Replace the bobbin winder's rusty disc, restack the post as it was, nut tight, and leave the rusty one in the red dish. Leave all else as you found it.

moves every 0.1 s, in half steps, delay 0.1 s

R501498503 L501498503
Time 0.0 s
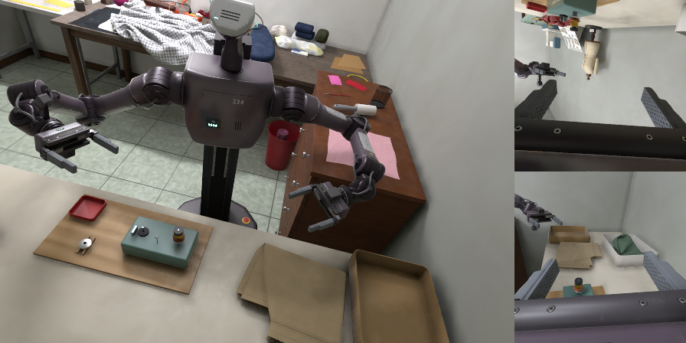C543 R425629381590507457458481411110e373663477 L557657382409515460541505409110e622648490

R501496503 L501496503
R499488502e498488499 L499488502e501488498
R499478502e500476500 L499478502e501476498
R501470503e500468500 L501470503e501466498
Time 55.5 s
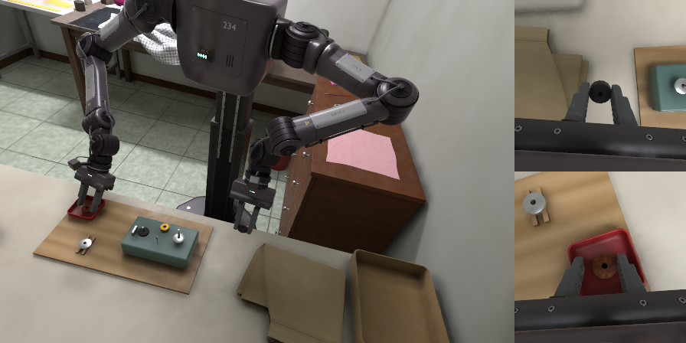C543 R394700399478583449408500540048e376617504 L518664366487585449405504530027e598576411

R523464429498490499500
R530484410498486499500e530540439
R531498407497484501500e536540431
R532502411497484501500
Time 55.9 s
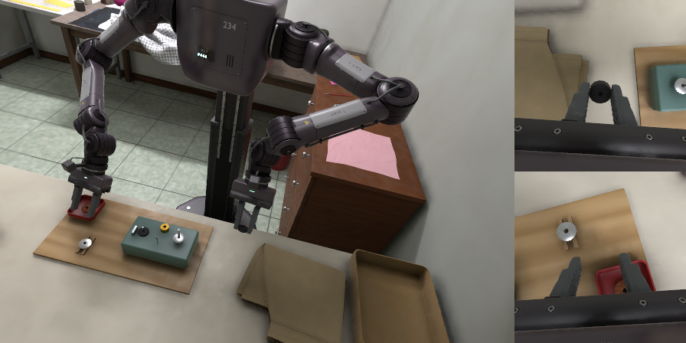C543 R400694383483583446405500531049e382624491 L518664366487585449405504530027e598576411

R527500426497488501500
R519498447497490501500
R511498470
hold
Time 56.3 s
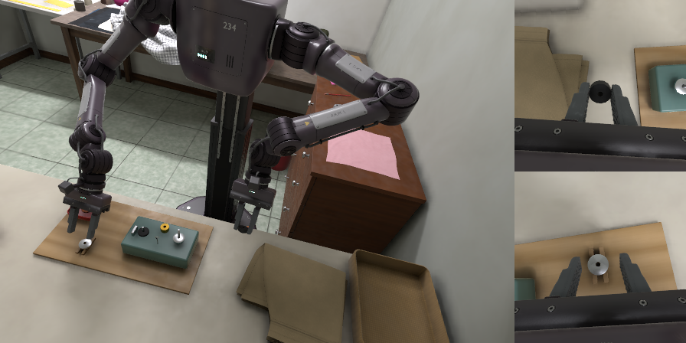C543 R405695367487582444403500523049e387626481 L518664366487585449405504530027e598576411

hold
R498498504
hold
R499508502
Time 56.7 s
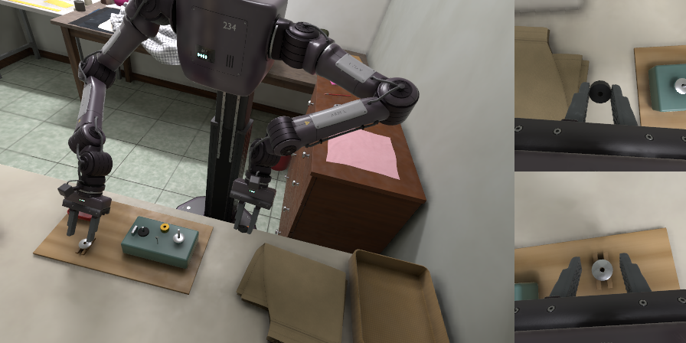C543 R406695367487581444403500523049e387626481 L518664366487585449405504530027e598576411

R498524504
R500532504
R499532502
R499526502
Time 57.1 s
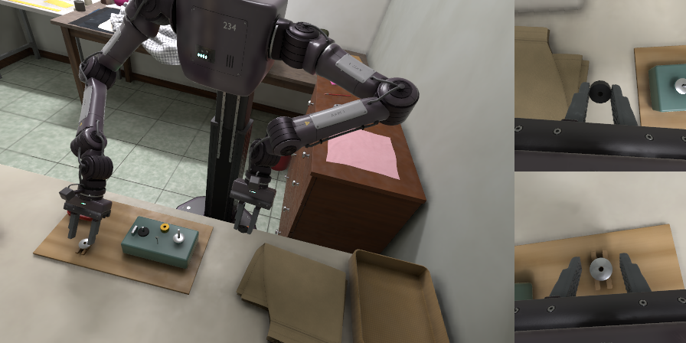C543 R406700367487582444403500523049e388627480 L518664366487585449405504530027e598576411

R501520503
R501514503
hold
hold
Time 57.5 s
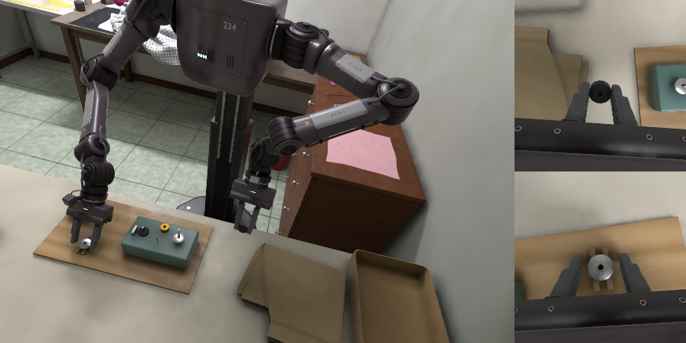C543 R406705367487582444403500523049e389628479 L518664366487585449405504530027e598576411

R499498502500500500477
hold
hold
hold
hold
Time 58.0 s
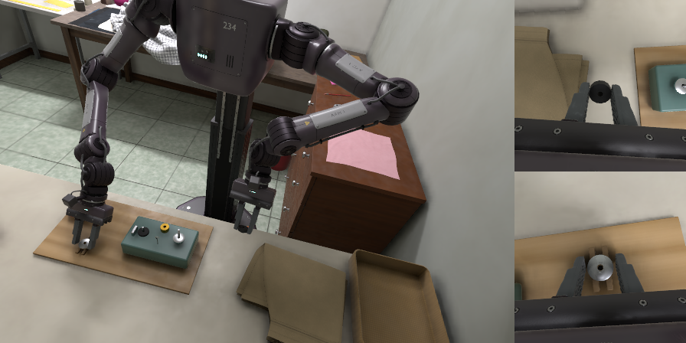C543 R405705367487582444403500523034e389628479 L518664366487585449405504530027e598576411

hold
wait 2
R501470503500500500504
R505442502500498500500
R525424503500494500500
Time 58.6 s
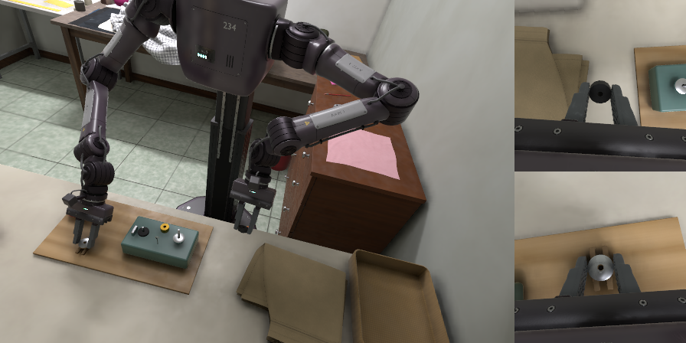C543 R406702367487582444403500523033e388627480 L518664366487585449405504530027e598576411

R550420505500490500500e499500502
R572428506500484500500e509508495
R590444506500478500500e516510485
R599456503500476500500e521512479
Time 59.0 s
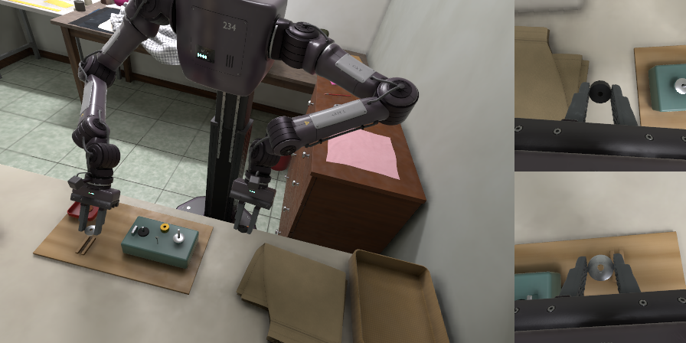C543 R416686368492581443401500515034e387627481 L518664366487585449405504530027e598576411

R603468505500476500500e527512475
R605476506500474500500e528512471
R607482507500472500500e530512468
R609488507500472500500e535512467
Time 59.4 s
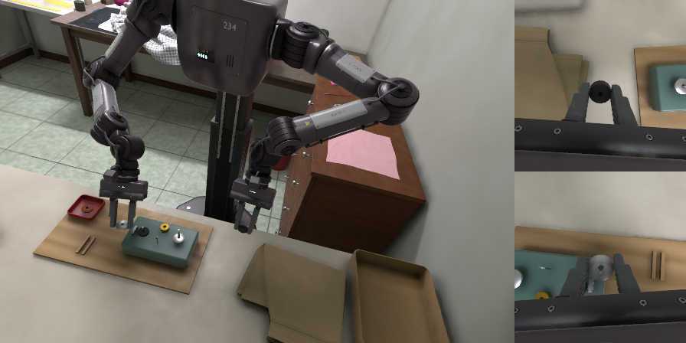C543 R442678369504582442400500493034e394630474 L518664366487585449405504530027e598576411

R607488507500474500500e537512466
R602490507500476500500
R593494507501478498500
R570500505499486497500
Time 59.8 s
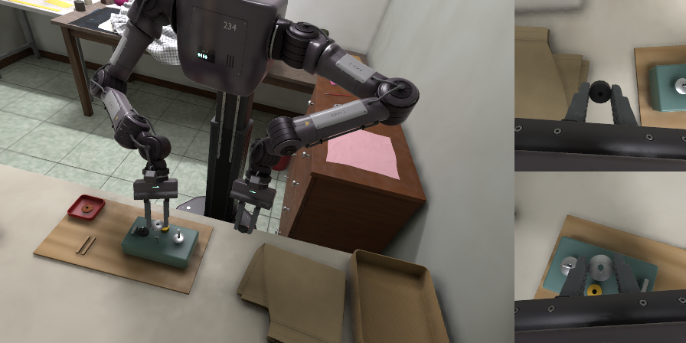C543 R465676370515582444404499474034e402632467 L518664366487585449405504530027e598576411

R546506505
R520504505
R505500504500500500500
R499498502
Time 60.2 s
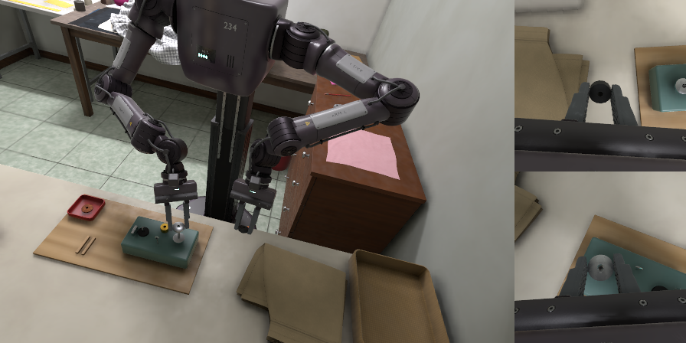C543 R474677371518581445405500470034e404632465 L518664366487585449405504530027e598576411

hold
hold
hold
R497498503
hold
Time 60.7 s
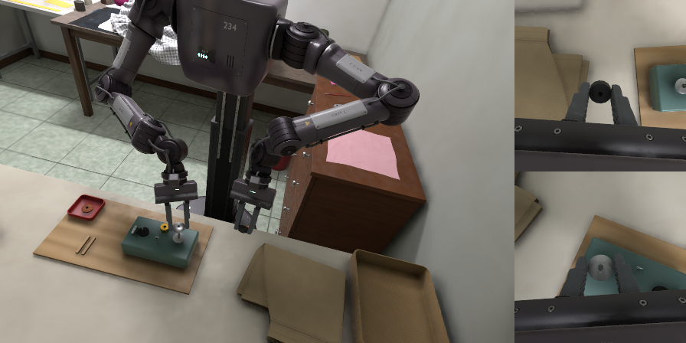C543 R474677371518582445405500470034e404632465 L518664366487585449405504530027e598576411

hold
hold
R499500502
R499502502
R499504502
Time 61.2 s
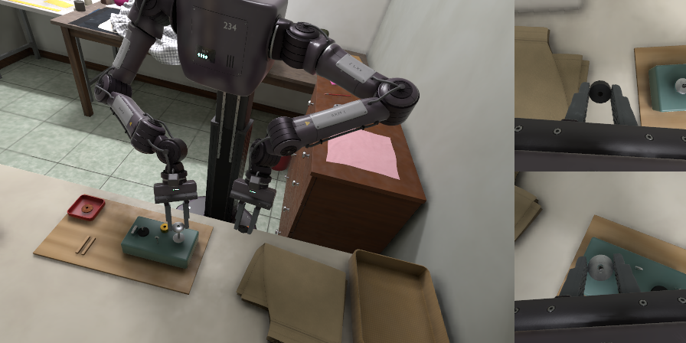C543 R474677371518582445405500470034e404632465 L518664366487585449405504530027e598576411

R497508501
R499510502
R498510504
R498508504
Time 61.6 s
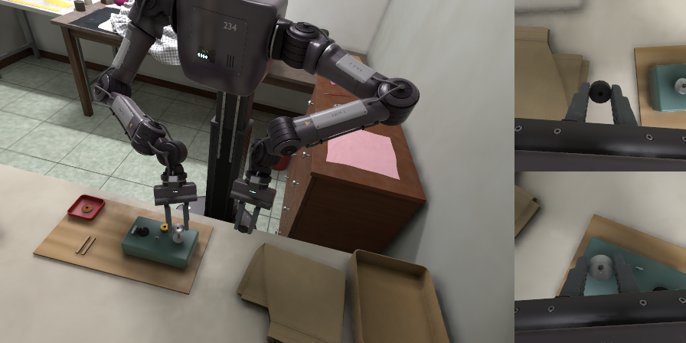C543 R474679370518582445405500470034e403632465 L518664366487585449405504530027e598576411

R498508504
R498510504
R499510502
R499510502
